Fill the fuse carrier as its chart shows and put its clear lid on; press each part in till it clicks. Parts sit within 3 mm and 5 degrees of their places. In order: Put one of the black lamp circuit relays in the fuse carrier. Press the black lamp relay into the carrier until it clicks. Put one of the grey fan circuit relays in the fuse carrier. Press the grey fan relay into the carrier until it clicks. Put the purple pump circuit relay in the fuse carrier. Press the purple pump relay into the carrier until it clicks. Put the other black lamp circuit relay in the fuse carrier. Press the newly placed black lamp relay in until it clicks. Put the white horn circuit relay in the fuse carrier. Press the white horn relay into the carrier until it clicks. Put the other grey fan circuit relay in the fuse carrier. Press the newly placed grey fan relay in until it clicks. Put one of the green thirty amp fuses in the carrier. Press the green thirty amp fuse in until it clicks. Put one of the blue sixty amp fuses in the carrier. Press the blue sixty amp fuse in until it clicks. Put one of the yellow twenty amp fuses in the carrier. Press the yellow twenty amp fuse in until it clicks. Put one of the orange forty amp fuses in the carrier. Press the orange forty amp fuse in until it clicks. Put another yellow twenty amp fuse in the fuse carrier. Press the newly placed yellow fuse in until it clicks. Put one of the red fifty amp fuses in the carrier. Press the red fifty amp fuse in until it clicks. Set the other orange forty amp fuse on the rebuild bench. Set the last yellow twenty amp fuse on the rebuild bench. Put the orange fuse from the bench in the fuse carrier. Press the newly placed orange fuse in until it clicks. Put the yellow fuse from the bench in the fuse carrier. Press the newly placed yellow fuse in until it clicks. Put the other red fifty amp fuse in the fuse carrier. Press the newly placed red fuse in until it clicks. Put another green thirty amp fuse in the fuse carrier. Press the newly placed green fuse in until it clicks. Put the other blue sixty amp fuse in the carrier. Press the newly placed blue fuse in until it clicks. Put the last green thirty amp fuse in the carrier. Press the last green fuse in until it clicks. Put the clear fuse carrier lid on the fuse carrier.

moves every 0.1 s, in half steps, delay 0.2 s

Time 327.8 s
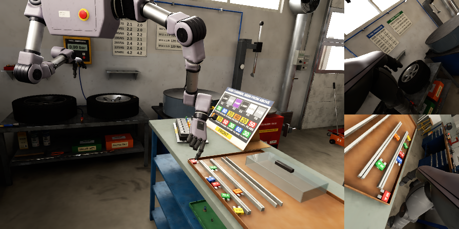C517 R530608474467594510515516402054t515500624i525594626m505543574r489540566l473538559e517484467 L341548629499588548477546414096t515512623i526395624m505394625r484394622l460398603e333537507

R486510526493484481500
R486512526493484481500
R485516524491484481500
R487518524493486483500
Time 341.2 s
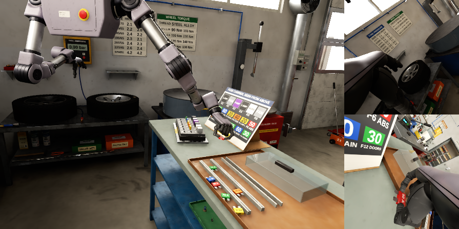C517 R572610515488596474575491435014t514525608i522563610m505545563r488542557l472540551e508520495 L341548628499588548477546414096t515512623i526395624m505394625r484394622l460398603e333537507

R520540542
R506550513
R498550500
R498542498
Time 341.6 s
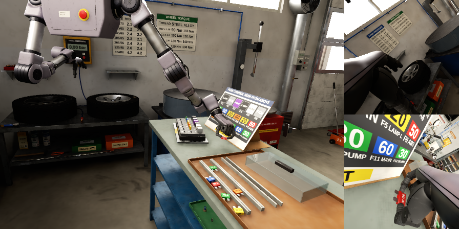C517 R578617527492596475583493444014t514525609i522563610m505545563r488543556l472540551e505526511 L341548629499588548477546414096t515512623i526395624m505394625r484394622l460398603e333537507

R500530498
R500520498
R498510500500498500500
Rt501502498i500494497r500500499
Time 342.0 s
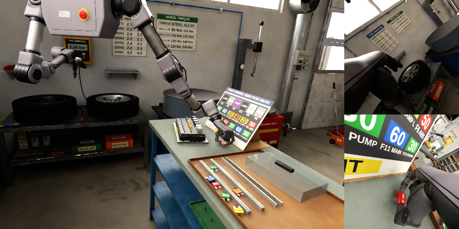C517 R578624527492597475583492444014t514525609i522563610m505545563r488543556l472540551e502528525 L341548629499588548477546414096t515512623i526395624m505394625r484394622l460398603e333537507

Rt501500499i500496498r500499500
Rm500500502r500499501l500499501
Ri500497499m500500501
Rt500501500i500499500r500501500l500501500
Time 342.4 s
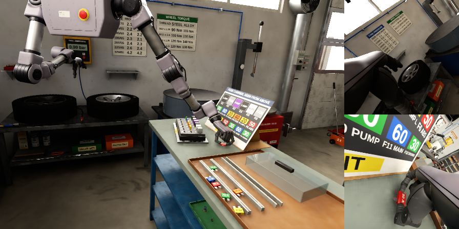C517 R578625527492597475583493445015t514524608i522563610m505545563r488543556l472540551e502528527 L341548628499588548477546414096t515512623i526395624m505394625r484394622l460398603e333537507

Ri500501500m500500499r500501499l500501499
Rt499500500
Rt500499500i500501500
Rt500498500i500501500
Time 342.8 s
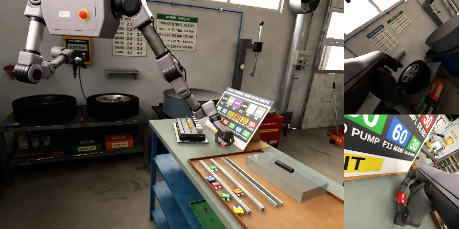C517 R578625527492597475583493445016t514524609i522565611m505545564r488543556l472541551e502528527 L341548629499588548477546414096t515512623i526395624m505394625r484394622l460398603e333537507

Rt500496500i500504500
Rt501493500i501508499m500499504r500498504l500498503
Rt501496500i500506499m500500506r500497506l501497505
Rt501500500m500500506r500497507l501498506
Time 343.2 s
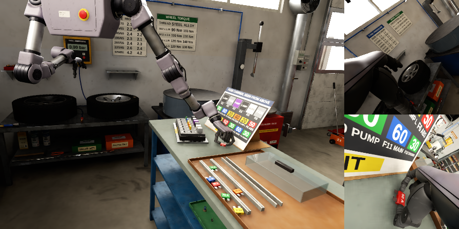C517 R578625527492597475583493445021t514521609i523568611m505545563r488543556l472540551e502528527 L341548629499588548477546414096t515512623i526395624m505394625r484394622l460398603e333537507

R502498500t501503500m500500506r500499505l500499505
R502488500m500499505r500500504
R500476500l500500502
R500464498
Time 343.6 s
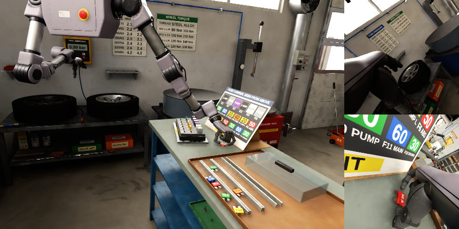C517 R578625527492597475583493445024t515520609i523572610m505544571r489540564l473538558e502528527 L341548629499588548477546414096t515512623i526395624m505394625r484394622l460398603e333537507

R500460498504500497500m500500501r500500501l500500501
R504472499514502488500
R506488497525502480500
R503498495537500474500
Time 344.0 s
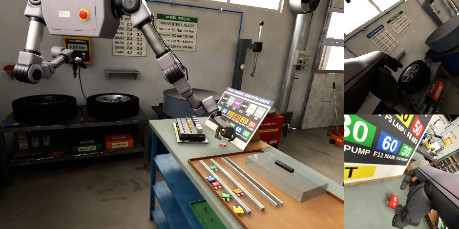C517 R578618527494597477583492445023t515521609i523572610m505543574r489540566l473538559e504527514 L342548629499588548477546414096t515512623i526395624m505394625r484394622l460398603e333537507

R499500492541496474500
R492502487547496475500
R486506486547496479500
R484508484546496485500
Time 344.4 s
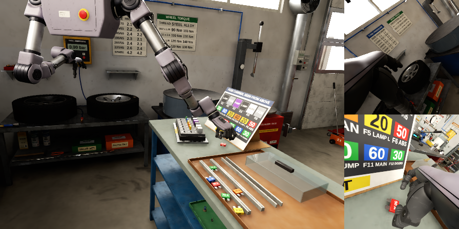C517 R579617526512599501582491443023t515521609i523572610m505544574r489540566l473538559e504524497 L341548628499588548477546414096t515512623i526395624m505394625r484394622l460398603e333537507

R481510483541496492500
R483512482534498497500
R486512484524498499500
R491508491514498500500
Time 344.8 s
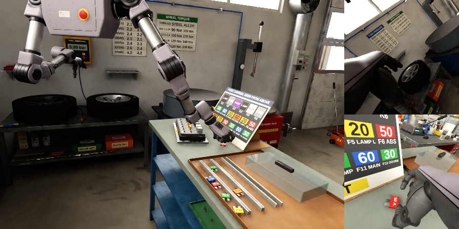C517 R576619525520593531583501444023t515521609i523572610m505544574r489540566l473538559e501520484 L341548628499588548477546414096t515512623i526395624m505394625r484394622l460398603e333537507

hold
hold
hold
R507510505
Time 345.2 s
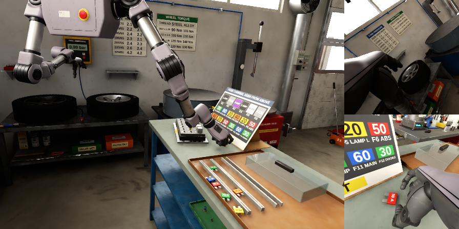C517 R574620523520590539583506445023t515521609i523572610m505544574r489540566l473538559e500520481 L341548628499588548477546414096t515512623i526395624m505394625r484394622l460398603e333537507

R512520510500498500500
R514524514
R514522512500498500500
R509518509
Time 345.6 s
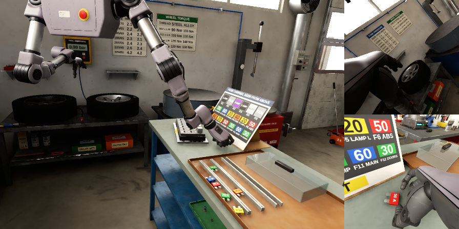C517 R576622525520590540583506445023t515521609i523572610m505544574r489540566l473538559e499522484 L341548629499588548477546414096t515512623i526395624m505394625r484394622l460398603e333537507

R505512505
R502510502
R502508500
hold
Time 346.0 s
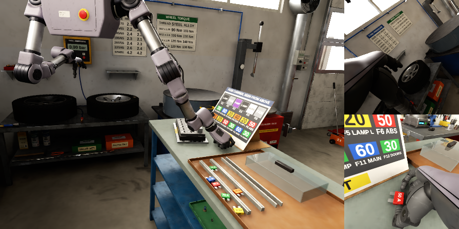C517 R578626526519590540584506446023t515521609i523572610m505544574r489540566l473538559e498525490 L341548629499588548477546414096t515512623i526395624m505394625r484394622l460398603e333537507

hold
Rt500501500i500499500
Rt500505500i500495500
hold
Ri500496500
Ri500496500
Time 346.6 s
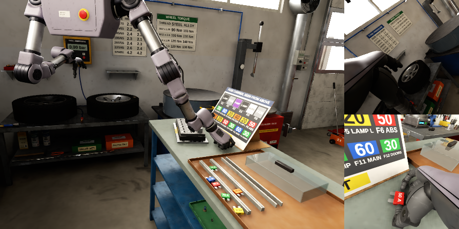C517 R578626526519590540584506446021t516522608i523571609m505544574r489540566l473538559e498526491 L342548629499588548477546414096t515512623i526395624m505394625r484394622l460398603e333537507

Ri500496500
Rt499498500i500500501
Rt500501500i500499499m500500499r500500499l500500499
Rt500504499i500497498m500500497r500500497l500500497
R498502500t500505499i499495498
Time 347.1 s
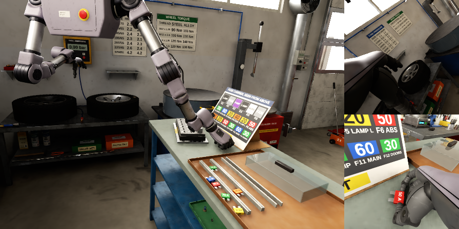C517 R578626526519590540584506446016t516524608i523566609m505544574r489540566l473538559e498526491 L342548629499588548477546414096t515512623i526395624m505394625r484394622l460398603e333537507

Rm500500497r500500497
R500496500t500506499i500494498m500500497r500500497l500500498
R500490500i499494498m500500497l500500498
R502480498t500505499m500500497r500500497l500500498
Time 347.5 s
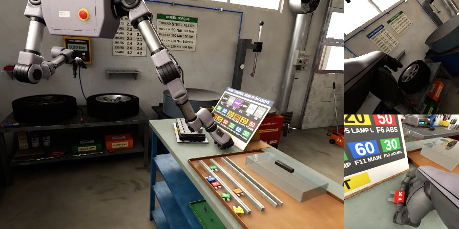C517 R578626526519590540584506446014t516526607i523565609m505544571r489540563l473538556e498526491 L341548629499588548477546414096t515512623i526395624m505394625r484394622l460398603e333537507

R502470500t501503499i500496499m500500497r500501497l500501498
R500460500t501502499i500497499m500500497
R500456500r500501499
R500470500l500501500
